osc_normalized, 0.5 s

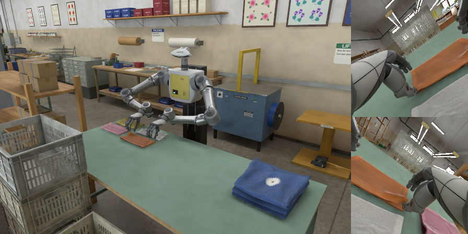R 643 -66 856, 45 1 -90, 90 2 45, 46, tips 13 20 134, 25 82 135, 6 81 135, -11 81 131. L 635 151 853, 45 1 -89, -89 -2 -45, 55, tips 13 -15 134, 25 -86 135, 7 -86 135, -11 -87 131. Base. Camera 1802 1391 1600, -71 -62 -33, -65 76 -1

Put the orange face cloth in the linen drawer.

[-0.035, -0.045, 0.174, 0.001, 0.038, -0.007, 0.11, 0.000, 0.000, 0.000, 0.000, 0.000, 0.000, 0.000, 0.000, 0.000, 0.000, 0.000, 0.000, 0.015, -0.012, 0.212, -0.001, 0.158, -0.118, -0.06, 0.000, 0.000, 0.000, 0.000, 0.000, 0.000, 0.000, 0.000, 0.000, 0.000, 0.000, 0.000, 0.000, 0.000, 0.000]
